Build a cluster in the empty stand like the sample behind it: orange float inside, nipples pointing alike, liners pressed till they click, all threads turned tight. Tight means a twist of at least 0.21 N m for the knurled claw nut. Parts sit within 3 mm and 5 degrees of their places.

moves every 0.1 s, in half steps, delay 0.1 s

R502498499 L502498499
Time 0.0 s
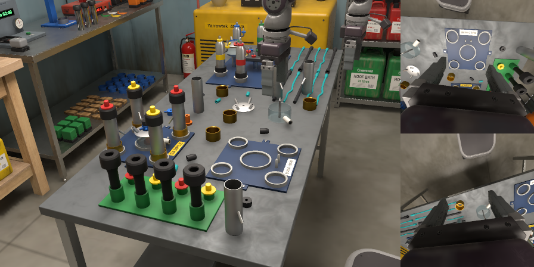C529 R619614565500600500449500414094e653497551 L545604502500600500450500414094e591501479

R502492499 L502492499
R502480499e500482500 L502478499e500482500
R502464499e498464501 L502462499e500464500
R502452499e500454500 L502452499e500456500
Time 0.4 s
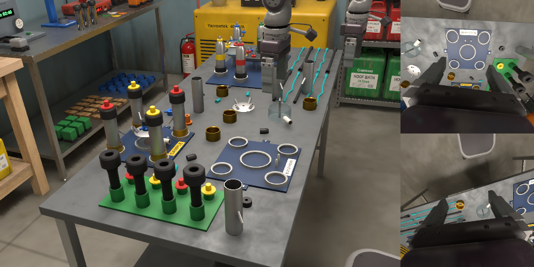C529 R619610565500600500449500414094e654493551 L545600502500600500450500414094e592497479

R502452499e504456499 L502452499e502456499
R502458499e500460500 L504458499e500460500
R502470499e491466504 L504470499e494466502
hold
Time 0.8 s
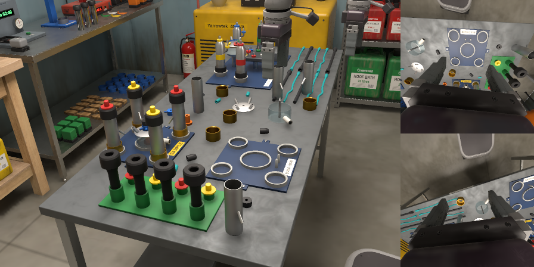C529 R619601565500600500449500414094e654484551 L545591502500600500450500414094e592488479

hold
hold
hold
hold
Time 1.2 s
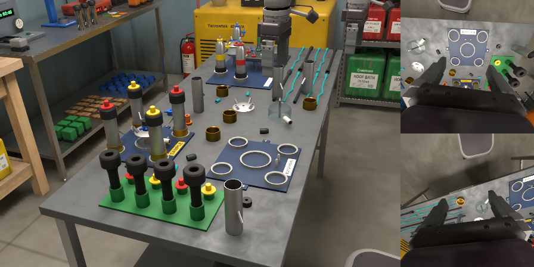C529 R619601565500600500449500414094e653484551 L545591502501600500450500414094e591488479

R495516510 L506502493500508500500
R484534525500500500494 L512506487500516500500
R475554540 L517510478500526500500
R467568549501500502495 L523514470500534500500
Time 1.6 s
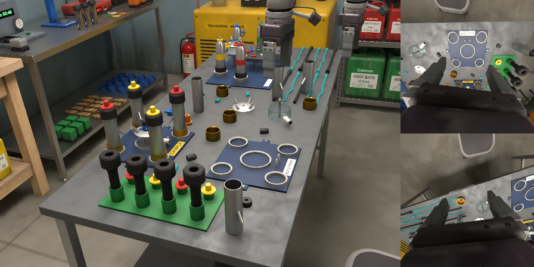C529 R616608570500600500449500414088e646489556 L547593499500600500440500420094e592487478

R465574554 L526516467500538500500
R466574556501500502496 L528516466500538500500
R466576556 L529516465500538500500
R464576557503500501496 L528516466498538501500
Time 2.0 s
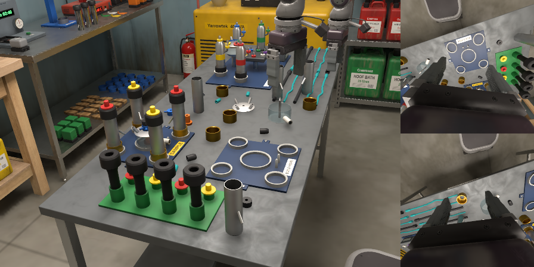C529 R608625582500600499449499414081e633503568 L552597492500600500420501440094e594486475

R464576557 L526516467498538501500
R464576557503500501496 L528516466500540500500
R466576556 L528516466500540500500
R468572551 L528516466500538500500
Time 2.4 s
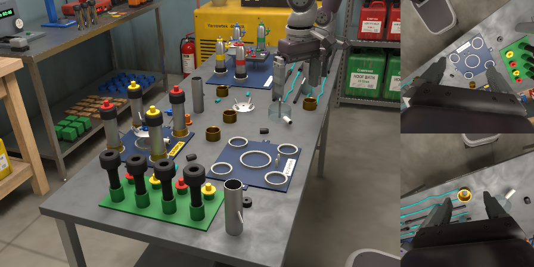C529 R600642594501600499449500414073e625520577 L558601485500600500406500466094e595486472

R478558537 L528516466500538500500
R488544520 L528516466498538501500
R497524508 L527516464498538501500
L527518464500538500500
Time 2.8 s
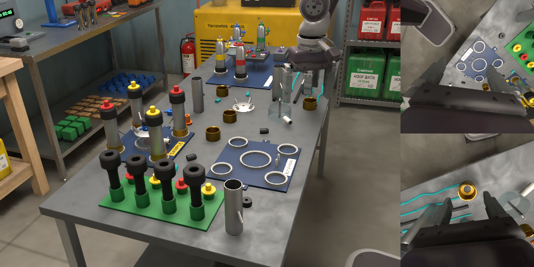C529 R597652599500600500449500414073e622531581 L563605478500600500400500495094e595486469

L528516466500540500500
L528516466500540500500
L526518467498538501500
L525520469498536501500
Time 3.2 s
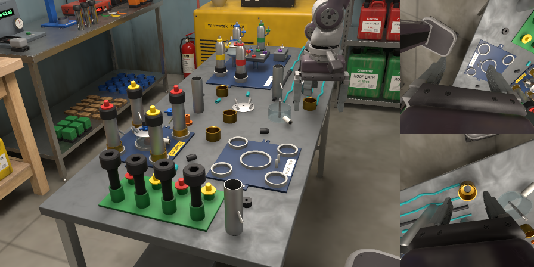C529 R597652599500600500449500414073e622531581 L568609470500600500403499524094e595487466

L518522476500528500500
L511524485500516500500
L508516493
L503504497
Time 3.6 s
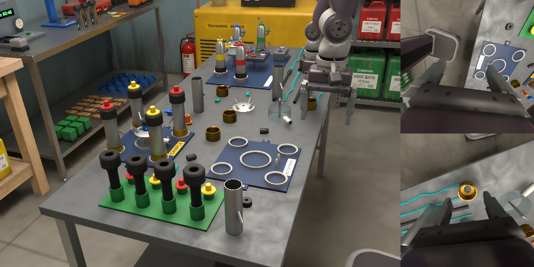C529 R597652599500600500449500414073e622531581 L571614467500600500407500537094e592490464

hold
R502498499
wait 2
R502498499
R502496499
L504498499
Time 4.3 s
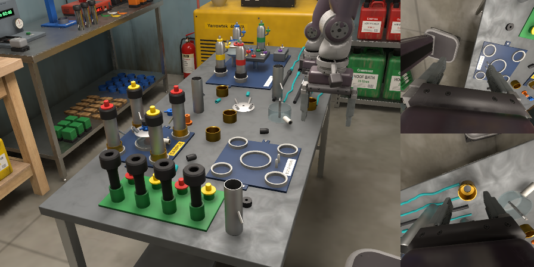C529 R597652599500600500449500414073e622531581 L571614467500600500407500537094e592490464

hold
hold
hold
R502516499500496500500
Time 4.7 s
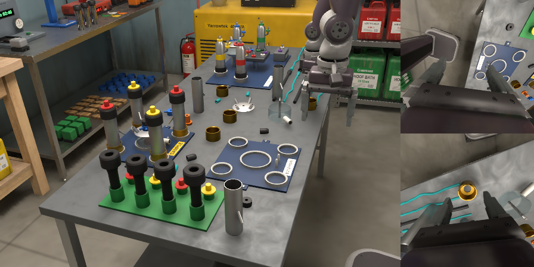C529 R597652599500600500449500414073e622531581 L571613467500600500407500537094e592489464

R503536501500490500500
R503544501500488500500
R501542502501492502500
R501534502501496502500
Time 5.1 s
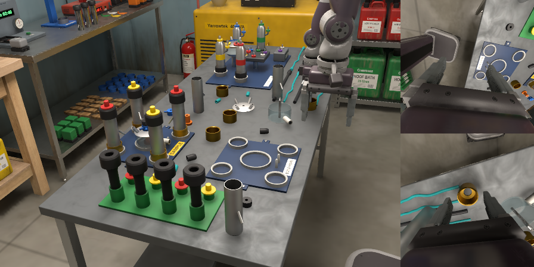C529 R597660599500600500455500411073e620538582 L571613467500600500407500537094e592489464

R502528499 L502498499
R502524499
R502520499500500500475
R500512500
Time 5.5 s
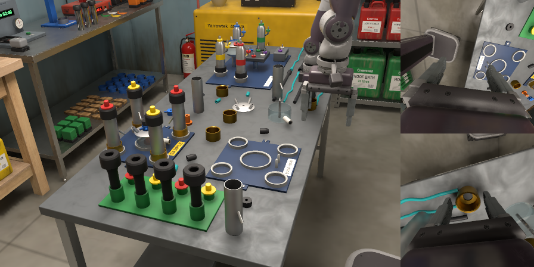C529 R597666599500600500456500410064e620544583 L571613467500600500407500537094e592489464

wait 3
R502500499500500500495
hold
hold
R502478499
